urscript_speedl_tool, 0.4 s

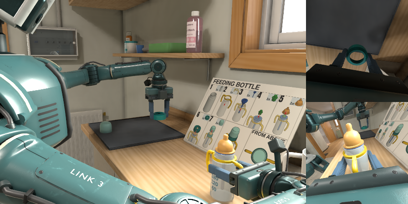R 180 279 573, -50 9 86, 86 -1 50, 59. L 27 257 1014, 1 100 1, 92 -1 39, 58. Base. Camera 1244, 0 19 98, 100 0 0

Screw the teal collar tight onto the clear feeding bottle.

speedl(in_tool([0.000, 0.000, 0.000, 0.00, 0.00, 0.00]), a=5) # right
rq_move(148) # right
speedl(in_tool([-0.258, -0.018, -0.058, 0.00, -0.01, 0.10]), a=5) # left
rq_move(152) # left
set_base([0.000, 0.000, 0.000])
